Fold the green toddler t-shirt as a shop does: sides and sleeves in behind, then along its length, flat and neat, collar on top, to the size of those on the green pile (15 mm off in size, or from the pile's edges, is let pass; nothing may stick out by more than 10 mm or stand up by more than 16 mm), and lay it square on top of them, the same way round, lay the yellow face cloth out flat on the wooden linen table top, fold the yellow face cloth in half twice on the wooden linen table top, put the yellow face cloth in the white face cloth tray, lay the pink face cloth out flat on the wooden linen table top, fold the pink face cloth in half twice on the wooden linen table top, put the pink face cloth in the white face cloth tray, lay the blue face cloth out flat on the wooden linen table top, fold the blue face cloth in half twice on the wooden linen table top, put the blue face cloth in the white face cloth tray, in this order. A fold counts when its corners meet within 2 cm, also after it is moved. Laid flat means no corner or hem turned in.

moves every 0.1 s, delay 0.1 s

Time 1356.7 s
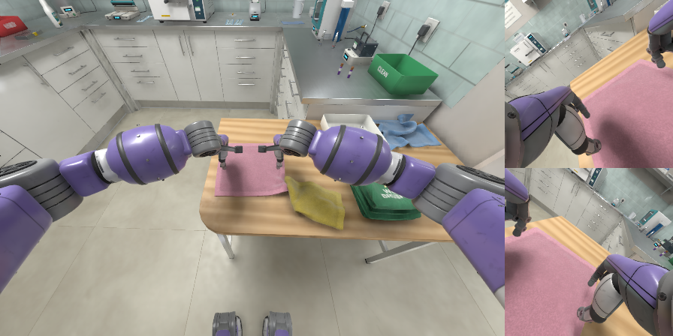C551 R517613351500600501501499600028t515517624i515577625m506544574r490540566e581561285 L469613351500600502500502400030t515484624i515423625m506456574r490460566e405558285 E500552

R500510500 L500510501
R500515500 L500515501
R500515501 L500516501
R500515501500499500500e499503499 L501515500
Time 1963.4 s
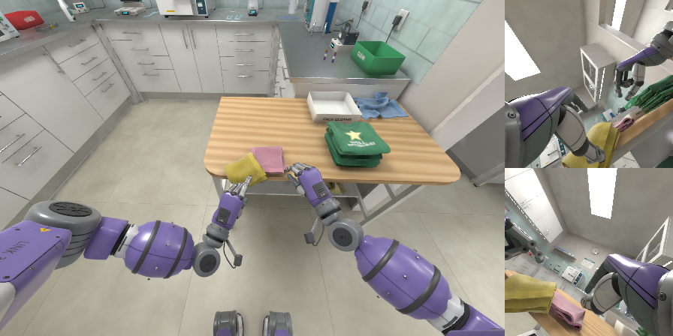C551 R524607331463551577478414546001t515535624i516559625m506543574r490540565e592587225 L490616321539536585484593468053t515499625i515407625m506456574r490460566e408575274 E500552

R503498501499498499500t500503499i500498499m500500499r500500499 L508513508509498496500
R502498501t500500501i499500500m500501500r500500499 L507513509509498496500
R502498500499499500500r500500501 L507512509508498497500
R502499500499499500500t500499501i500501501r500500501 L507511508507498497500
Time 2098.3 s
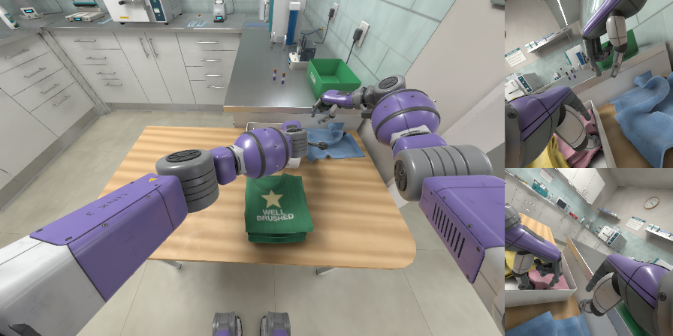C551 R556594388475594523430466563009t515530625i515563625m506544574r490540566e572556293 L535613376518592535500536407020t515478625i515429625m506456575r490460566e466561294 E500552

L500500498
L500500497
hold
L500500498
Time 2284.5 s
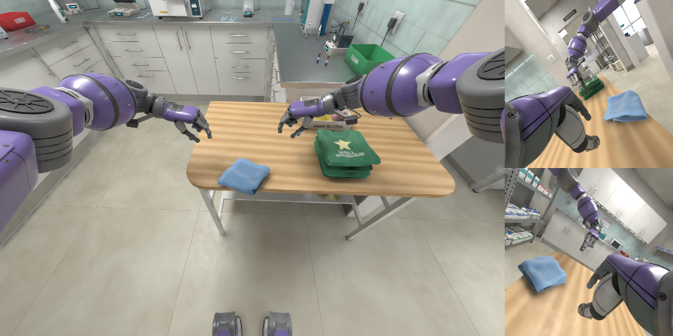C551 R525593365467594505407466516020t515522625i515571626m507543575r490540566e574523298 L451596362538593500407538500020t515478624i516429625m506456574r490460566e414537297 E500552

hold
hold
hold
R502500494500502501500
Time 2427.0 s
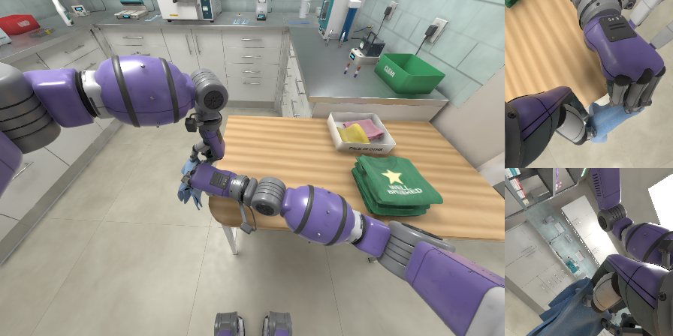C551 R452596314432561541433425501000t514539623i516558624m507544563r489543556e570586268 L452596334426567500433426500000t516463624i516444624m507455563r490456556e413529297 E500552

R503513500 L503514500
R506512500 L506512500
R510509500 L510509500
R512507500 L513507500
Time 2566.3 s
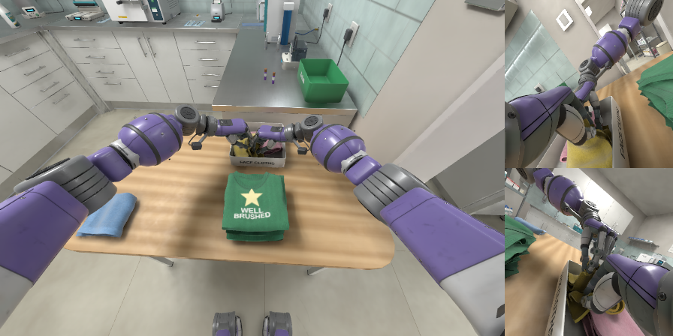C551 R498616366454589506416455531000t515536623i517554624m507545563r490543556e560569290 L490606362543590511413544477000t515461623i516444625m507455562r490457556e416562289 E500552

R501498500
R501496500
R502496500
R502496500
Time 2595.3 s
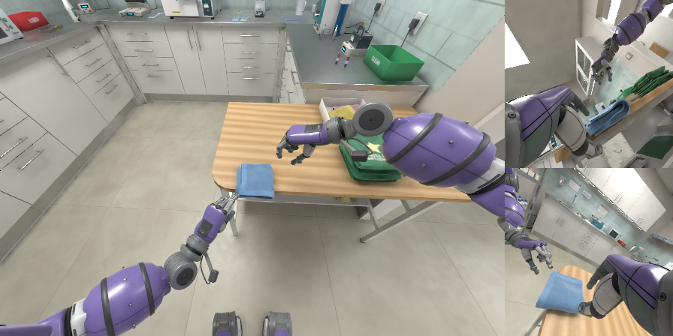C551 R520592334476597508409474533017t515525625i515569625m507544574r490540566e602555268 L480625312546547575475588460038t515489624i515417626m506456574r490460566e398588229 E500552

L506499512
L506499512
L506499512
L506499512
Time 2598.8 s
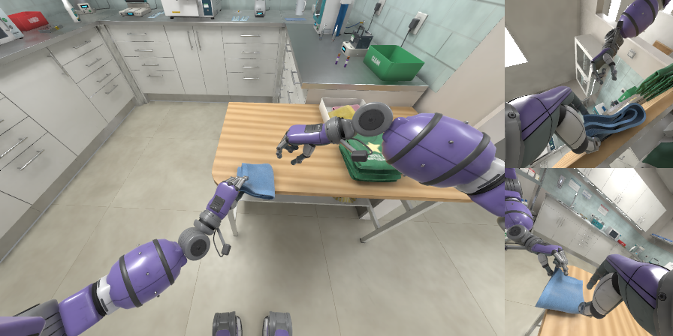C551 R520592334476597508409474533017t515525625i515569625m507544574r490540566e602555268 L487618326546547575475588460023t515480624i516428625m506456573r490460565e404592236 E500552

Lt500499500i500503500
L499502499t500494499i500506499m500500498r500500498
L500502500t500501500i500499500m500500501r500499500
L500502500t500496500i500503500m500500501r500500499
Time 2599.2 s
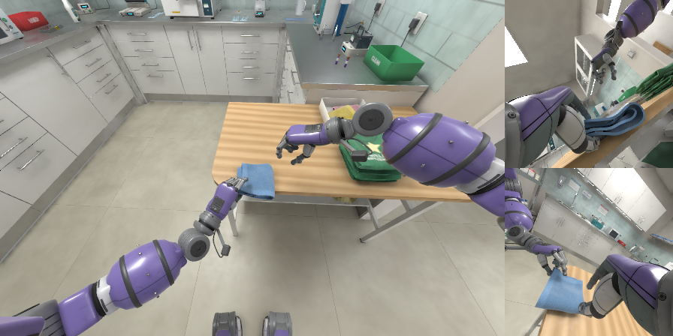C551 R520592334476597508409474533017t515525625i515569625m507544574r490540566e602555268 L487618326546547575476588460020t515478624i515430625m506457573r490460566e404592236 E500552

L500502499t500500501i500500501r500500501
Li500501500
L500502499t500494499i500506499m500500499r500500499
Lt500496500i500504500m500500501r500500501
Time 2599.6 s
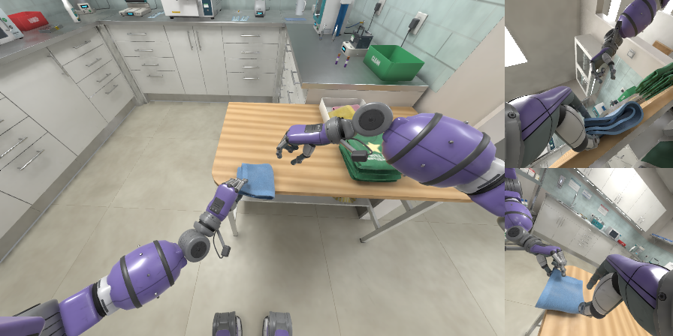C551 R520592334476597508409474533017t515525625i515569625m507544574r490540566e602555268 L487619326546547575476588460017t515476624i515431625m506457574r490460566e404592236 E500552

L500501500t500499500i499500500m500500501
L499501499t500496499i500503499m500500499r500500499
L499502499t500497500i500503500m500499500r499500500
Lt500498500i500503500r500500499
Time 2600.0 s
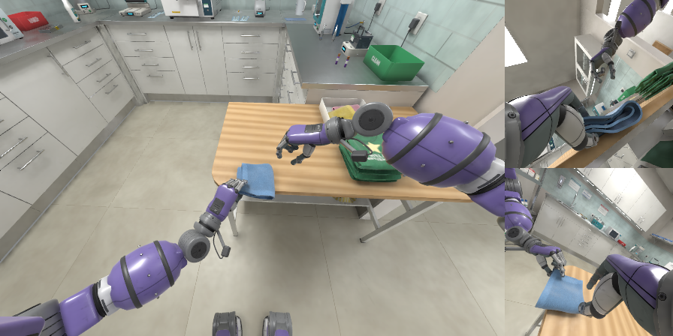C551 R520592334476597508409474533017t515525625i515569625m507544574r490540566e602555268 L487620325546547575475588460010t515471624i515436625m506457574r490460565e404592236 E500552

L500502500t501494499i501506499m500500498r500500498
L500502499t501488497i502513496m500500497r500500497
L500502499t501488496m500500497r500500497
L500502499t500490497i501509497m500500497r500500497
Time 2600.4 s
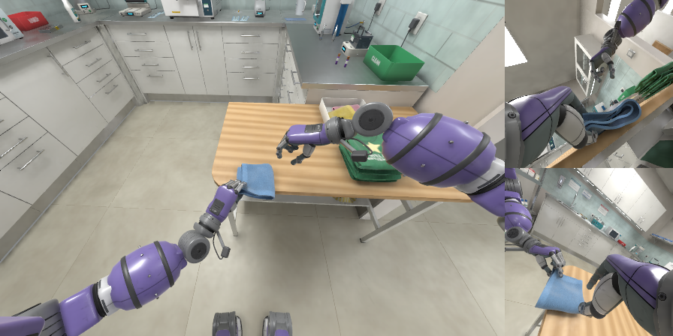C551 R520592334476597508409474533017t515525625i515569625m507544574r490540566e602555268 L486620325546547575475588460003t516466623i516441624m507456572r490460564e404592236 E500552

Li501509497m500500497r500500497
Lm500500497
Lm500500497r500499497
Lm500500497
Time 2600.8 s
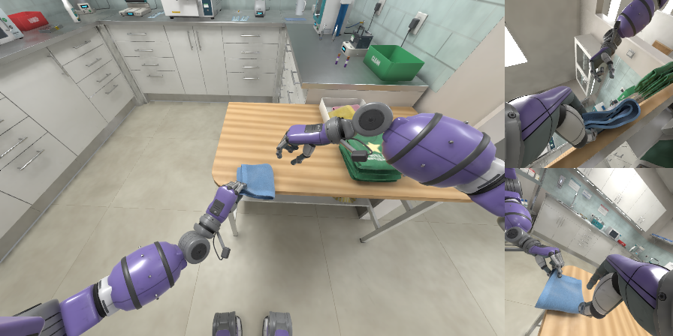C551 R520592334476597508409474533017t515525625i515569625m507544574r490540566e602555268 L486621325546547575475588460001t516465623i516442624m507456568r490460560e404592236 E500552

Lm500500497r500499497
Lm500500497r500499498
hold
Lm500499498r500499499
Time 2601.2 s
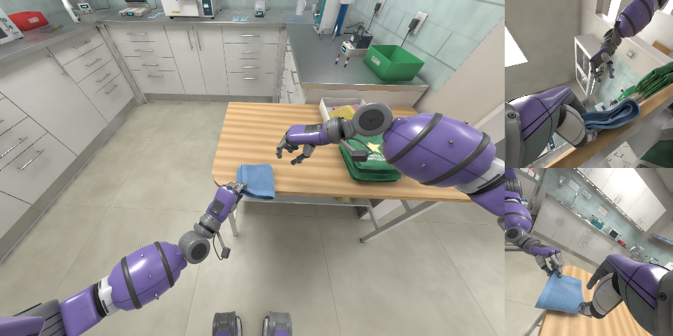C551 R520592334476597508409474533017t515525625i515569625m507544574r490540566e602555268 L486621325546547575475588460001t516465623i516442624m507456564r490458556e404592236 E500552

Lr500499499
hold
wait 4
R508494504500501500500 L501493502499501501500
R516489508500503500500 L502486503498502502500
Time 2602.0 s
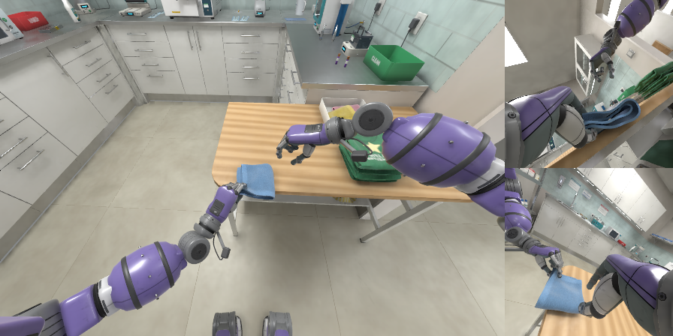C551 R521592334476597508409474533017t515525625i515569625m507544574r490540566e602555268 L487621325546547575475588460002t516465623i516442624m507455563r490457555e404592236 E500552

R520485510500504500500 L503482504497502502500
R519486510500504500500 L503483504497501502500e502502493
R519486510500503500500 L503482505497501502500e505504491
R520485510500503500500 L503482505497502502500e508506490
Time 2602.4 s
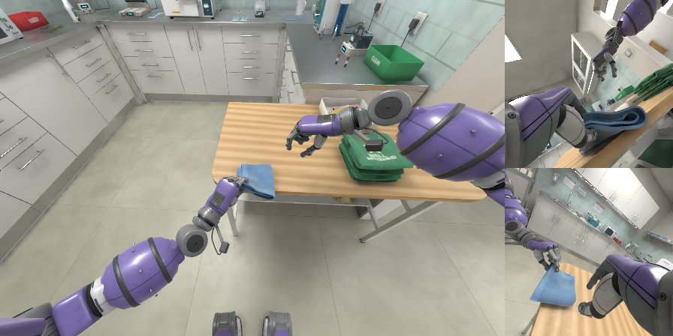C551 R528587338476597509411474537017t515525625i515569625m507544574r490540566e604553267 L488614327546552572472586457002t516465623i516442624m507455563r490457555e404592235 E500552

R519485510500504500500 L504482505497502502500e511507489
R518486510500504499500 L504483505e511507491
R519485510501503499500 L504481505498501501500t500491497i501510497e501501503
R519486510501503500500 L504482505498502501500e486490520
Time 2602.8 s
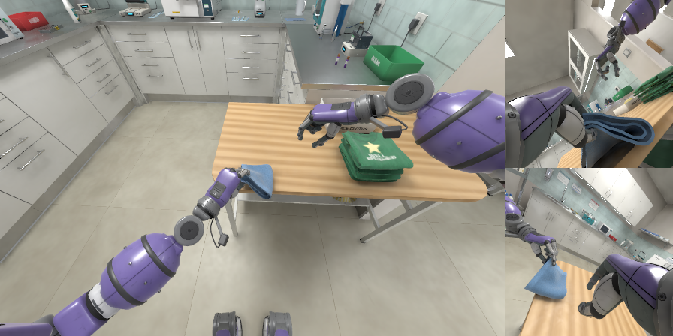C551 R537580343477597511413475542017t515525625i515569625m507544574r490540566e606549266 L489606329547556569469583454002t516465623i516442624m507455563r490457555e407595232 E500552

R519486510500504500500 L505482507497502502500e478481534
R519486510500504500500 L507483509497502503500t500490497e479478539
R519486510500503500500 L508484510496502503500e485479538
R518486509500503500500 L508483510496502503500i502510497e489479536
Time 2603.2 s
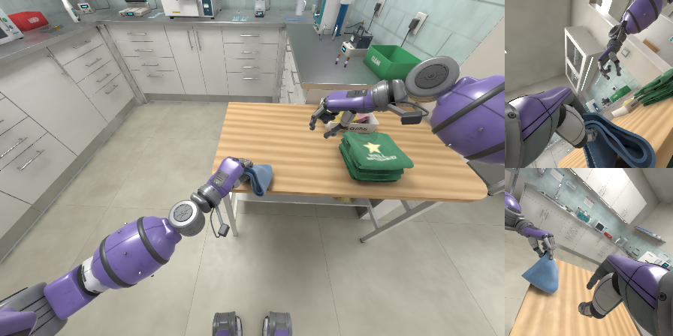C551 R545574347477597512415474546017t515525625i515569625m507544574r490540566e607546266 L492599332547560565465580452002t516465623i516442624m507455563r490457555e400587246 E500552

R511491506 L508484510496502503500e492479533
L509484510497502502500e495480531
L509483511497502502500t500489497i501510496e497480531
L508483510496503503500e498480528
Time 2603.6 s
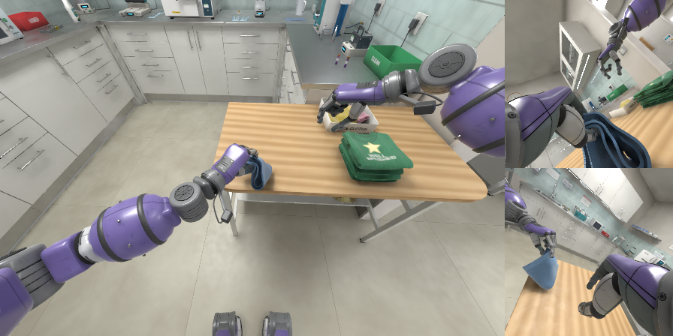C551 R548572348478597513416474548017t515525625i515569625m507544574r490540566e607545266 L496593336546564561461577449002t516466623i516443624m507455563r490457555e398579259 E500552

L508483510496503503500t500488497e499480526
L509483510497502502500e501480526
L509483510497502502500e502479525
L509482510497502503500i502511496e502479524
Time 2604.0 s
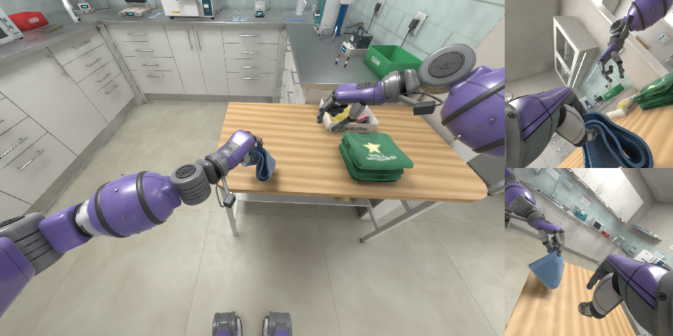C551 R548572348478597513416474548017t515525625i515569625m507544574r490540566e607545266 L499587339546568557457573447001t516465624i516442624m507455563r490457555e397573267 E500552

L507480509497502503500
L505480508497501502500
L504477507498501502500
L504478507498501502500t500488496
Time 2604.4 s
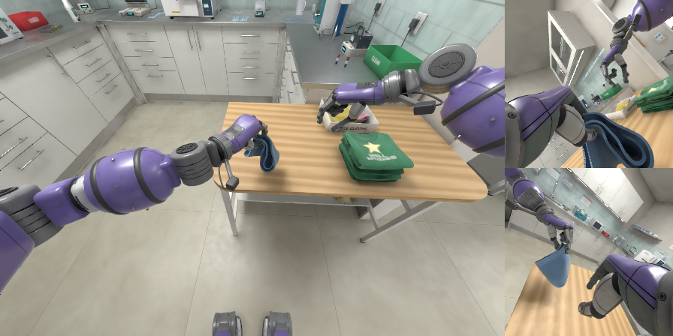C551 R548572348478597513416474548017t515525625i515569625m507544574r490540566e607545266 L502578343544573553453569445001t516465624i516443624m507455563r490457555e398562277 E500552

L504478507497501502500
L503478507497501502500
L504477507498501502500
L504478507498501502500e503475513
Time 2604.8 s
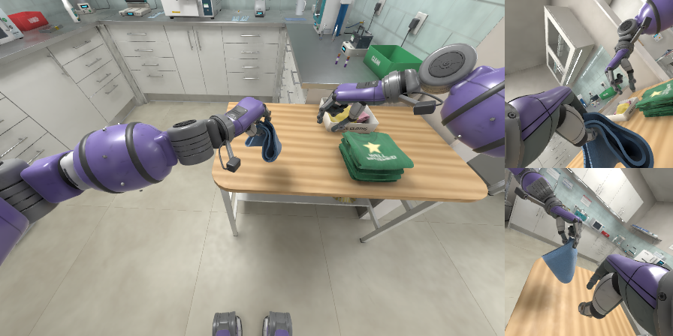C551 R548572348478597513416474548017t515525625i515569625m507544574r490540566e607545266 L503570345543575550450566443001t516465624i516443624m507455563r490457555e399555282 E500552

L504478507497501502500e503474513
L504478507498501502500e503474512
L504478507498501502500e504476511
L504478507498501502500
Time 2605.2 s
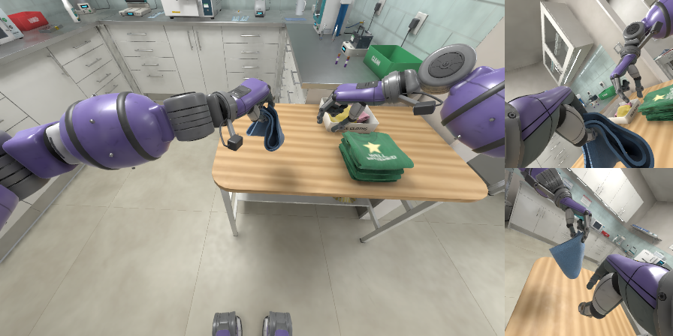C551 R548572348478597513416474548017t515525625i515569625m507544574r490540566e607545266 L505560348541578547448562442001t516465624i516443624m507455563r490457555e401543288 E500552

L504477507497501502500
L504478507497501502500
L504478507498501502500
L504480507498501502500
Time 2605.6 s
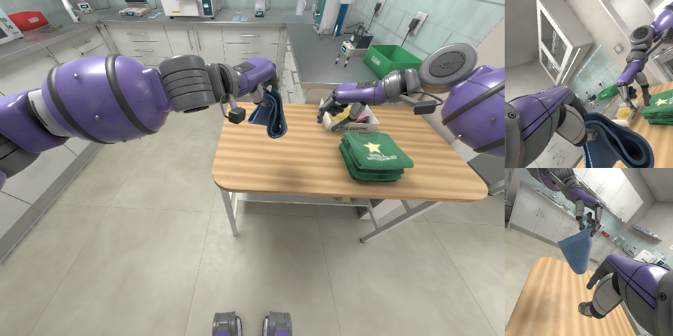C551 R548572348478597513416474548017t515525625i515569625m507544574r490540566e607545266 L506551351540581543445559440001t516465624i516443624m507455563r490457555e403534291 E500552

L502486505
hold
L500499500
hold
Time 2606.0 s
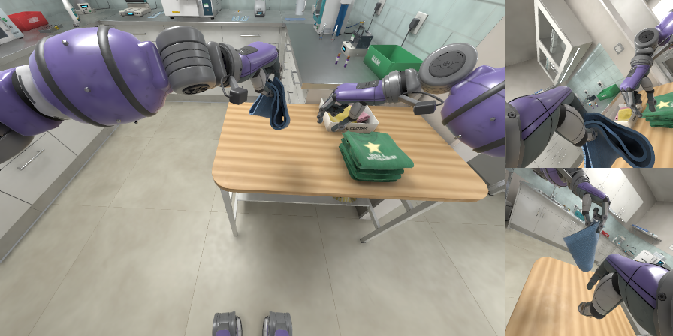C551 R548572348478597513416474548017t515525625i515569625m507544574r490540566e607545266 L507548352539582542444557440001t516465624i516443624m507455563r490457555e404530292 E500552

hold
hold
hold
hold
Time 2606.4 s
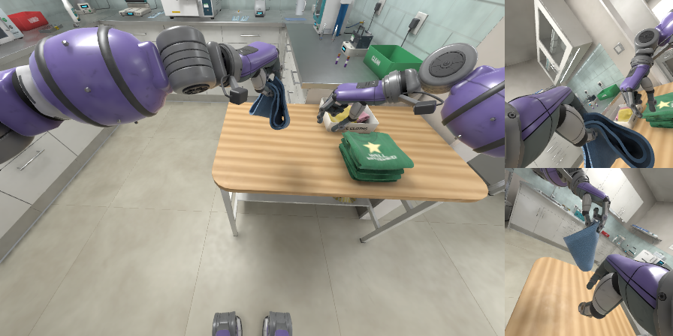C551 R548572348478597513416474548017t515525625i515569625m507544574r490540566e607545266 L507548352539582542444557440001t516465624i516443624m507455563r490457555e404530292 E500552

hold
hold
hold
hold
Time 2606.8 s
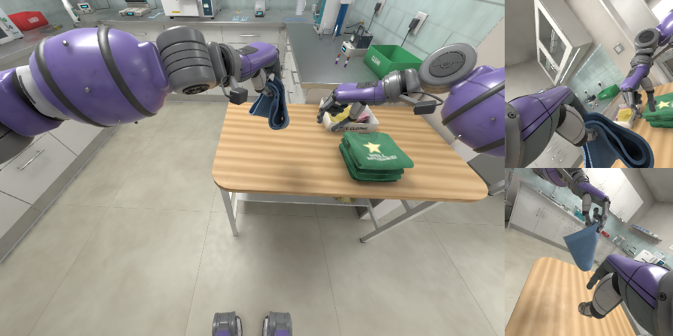C551 R548572348478597513416474548017t515525625i515569625m507544574r490540566e607545266 L507548352539582542444558440001t516465624i516443624m507455563r490457555e404530292 E500552

hold
hold
hold
hold
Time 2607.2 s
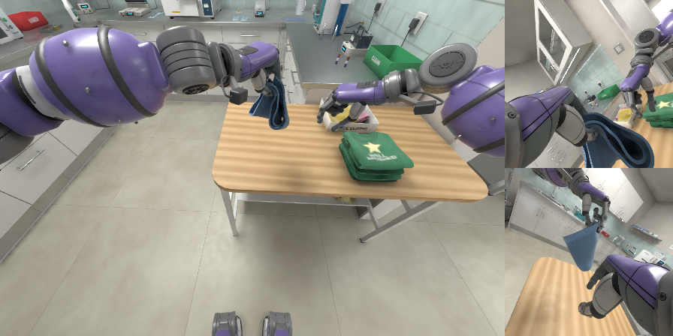C551 R548572348478597513416474548017t515525625i515569625m507544574r490540566e607545266 L507548352539582542444558440001t516465624i516443624m507455563r490457555e404530292 E500552

hold
hold
hold
B501499500
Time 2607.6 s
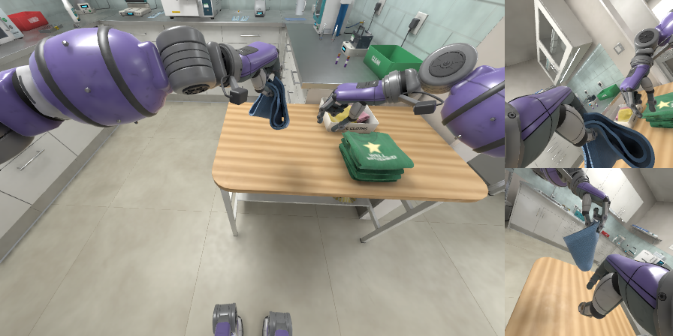C551 R548572348478597513416474548017t515525625i515569625m507544574r490540566e607545266 L507548352539582542444558440001t516465624i516443624m507455563r490457555e404530292 E500552

B502496500
R501500500 B504493500
B506489500
B508485500
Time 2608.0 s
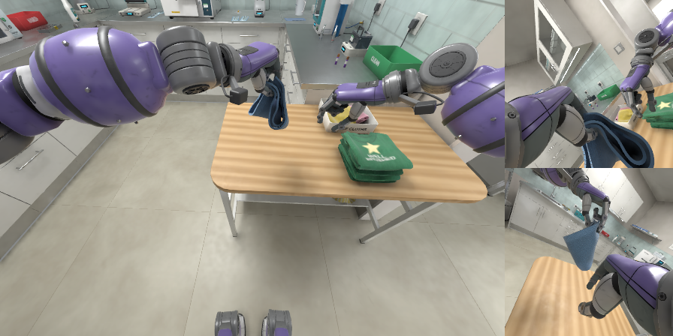C551 R548571348478597513416474548017t515525625i515569625m507544574r490540566e607545266 L507548352539582542444558440001t516465624i516443624m507455563r490457555e404530292 E500552

B510482500
B511479501
B513476501
B514473501
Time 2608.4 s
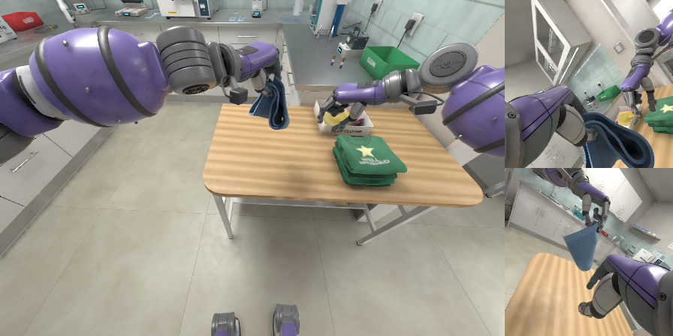C551 R548572348478597513416474548017t515525625i515569625m507544574r490540566e606545265 L507548352539582542444558440001t516465624i516443624m507455563r490457555e403530292 E500552

B516471500
B517469500
B518466500
B519464501
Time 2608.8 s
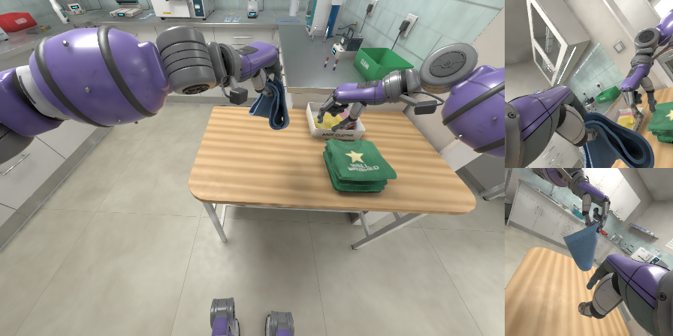C551 R548571348478597513416474548017t515525625i515569625m507544574r490540566e606545265 L507548352539582542444558440001t516465624i516443624m507455563r490457555e402530291 E500552

B521462501
B522460501
B522459501
B522459501
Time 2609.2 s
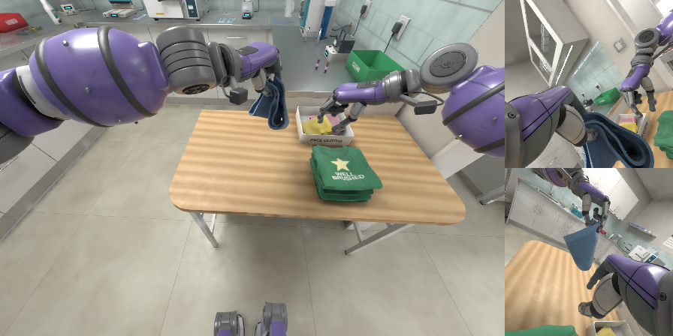C551 R548572348478597512416474548017t515525625i515569625m507544574r490540566e607545266 L507548352539582542444557440001t516465624i516443624m507455563r490457555e404530292 E500552

B522459500
B523458500
B522459501
B522459501
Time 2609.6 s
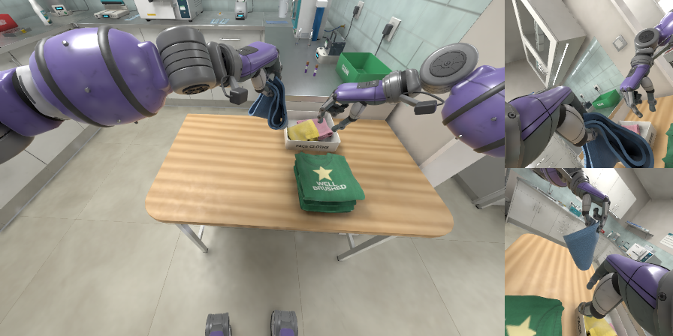C551 R548572348478597513416474548017t515525625i515569625m507544574r490540566e605545265 L507548352539582542444558440001t516465624i516443624m507455563r490457555e402530291 E500552

B522460501
B522460500
B521461501
B520463501
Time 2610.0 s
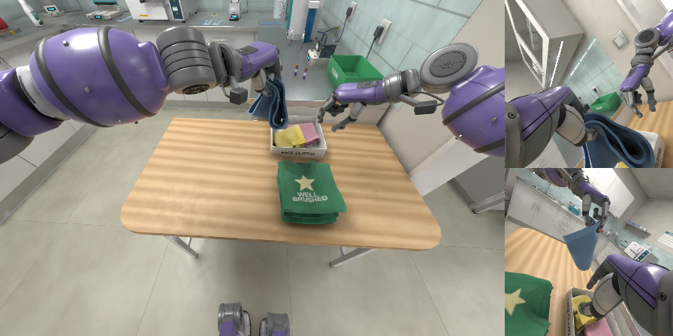C551 R548572348478597513416474548017t515525625i515569625m507544574r490540566e605545265 L507548352539582542444558440001t516465624i516443624m507455563r490457555e402530291 E500552

L500500499 B518466501
B517468500
B516470500
B515472500
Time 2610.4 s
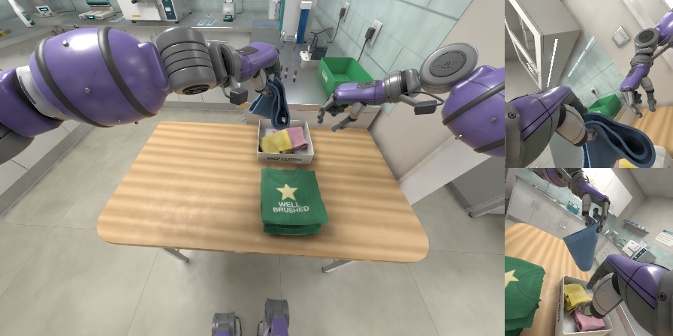C551 R548571348478597513416474548017t515525625i515569625m507544574r490540566e606545265 L507548352539582542444558440001t516465624i516443624m507455563r490457555e402531291 E500552

B513476501
B512478501
B510482500
B509485500
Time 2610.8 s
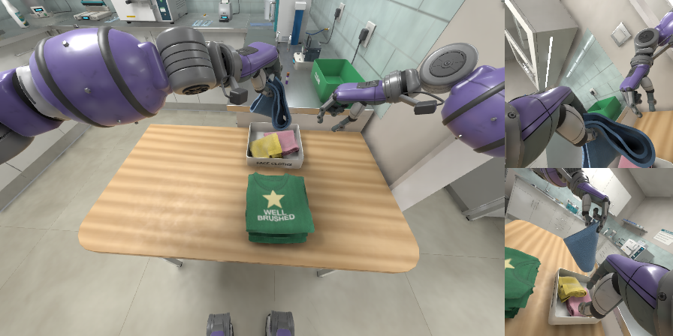C551 R548572348478597513416474548017t515525625i515569625m507544574r490540566e606545266 L507548352539582542444557440001t516465624i516443624m507455563r490457555e403530292 E500552

B507488500
B504491500
B502495500
hold
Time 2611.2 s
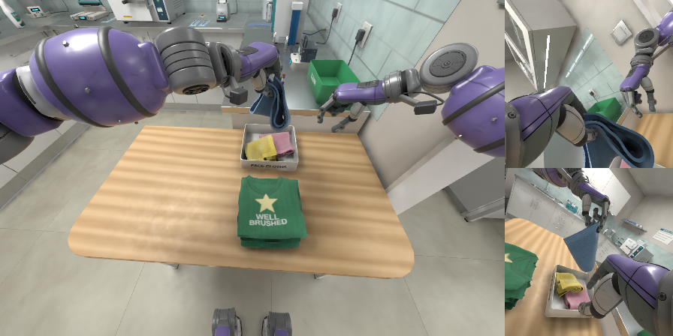C551 R548572348478597512416474548017t515525625i515569625m507544574r490540566e607545266 L507548352539582542444557440001t516465624i516443624m507455563r490457555e403530292 E500552

hold
hold
hold
hold
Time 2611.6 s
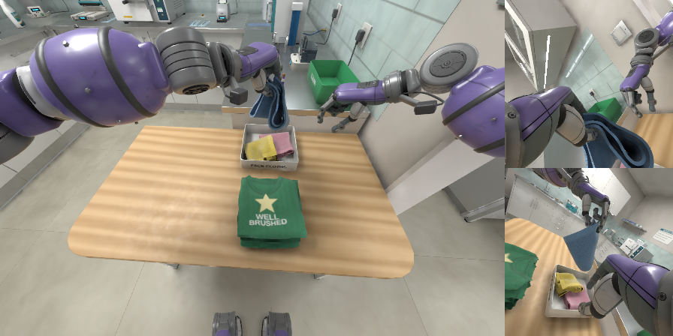C551 R548572348478597513416474548017t515525625i515569625m507544574r490540566e607545266 L507548352539582542444558440001t516465624i516443624m507455563r490457555e404530292 E500552

hold
hold
hold
hold
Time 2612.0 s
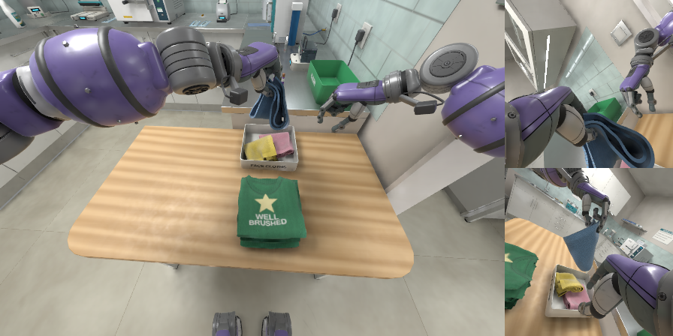C551 R548572348478597513416474548017t515525625i515569625m507544574r490540566e607545266 L507548352539582542444558440001t516465624i516443624m507455563r490457555e404530292 E500552

hold
hold
hold
hold
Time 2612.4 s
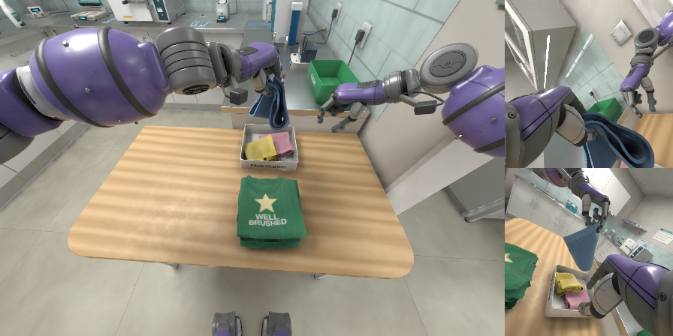C551 R548572348478597513416474548017t515525625i515569625m507544574r490540566e607545266 L507548352539582542444558440001t516465624i516443624m507455563r490457555e404531292 E500552

hold
hold
hold
hold
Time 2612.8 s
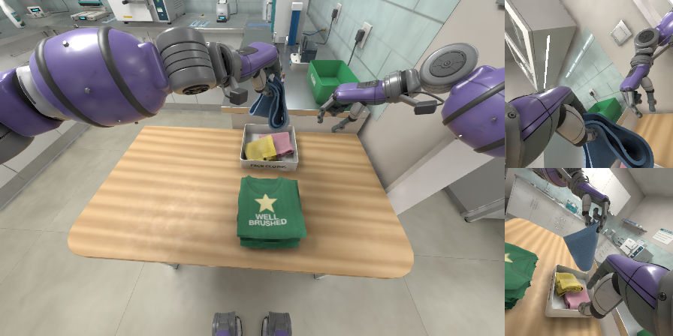C551 R548572348478597513416474548017t515525625i515569625m507544574r490540566e607545266 L507548352539582542444558440001t516465624i516443624m507455563r490457555e404531292 E500552

hold
hold
hold
hold
